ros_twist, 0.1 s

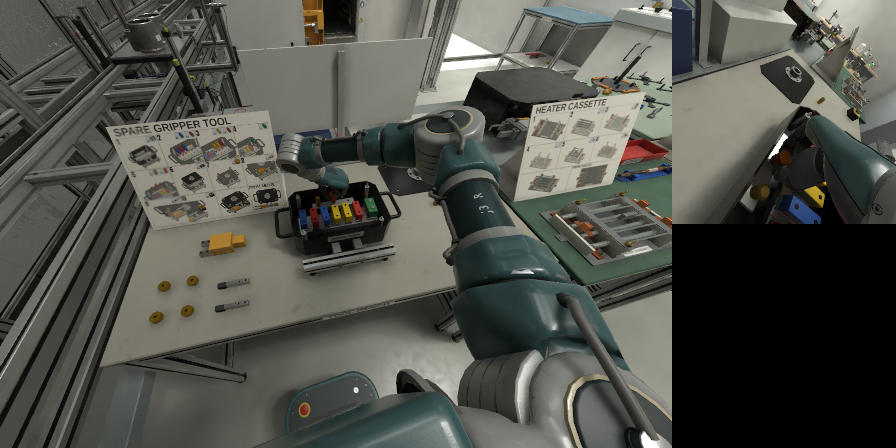R 611 -162 918, 2 0 -100, 10 -99 0, 8, tips 16 31 124, 17 62 125, 6 45 63, -10 43 56, -22 41 51. Base. Head -17 52. Camera 127 -25 1424, 59 -18 -79, -29 -96 0

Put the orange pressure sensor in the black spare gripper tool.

twist: {linear: {x: 0.000, y: -0.002, z: -0.017}, angular: {x: 0.00, y: 0.00, z: 0.00}}
gripper: {position: 0.000}
thumb: {thumb_x: 0.000, thumb_y: 0.000, thumb_z: 0.000}
index: {index_x: 0.000, index_y: 0.000, index_z: 0.000}
middle: {middle_x: 0.000, middle_y: 0.000, middle_z: 0.000}
ring: {ring_x: 0.000, ring_y: 0.000, ring_z: 0.000}
little: {little_x: 0.000, little_y: 0.000, little_z: 0.000}
cmd_vel: {linear: {x: 0.000, y: 0.000}, angular: {z: 0.00}}
head: {pan: 0.00, tilt: 0.00}
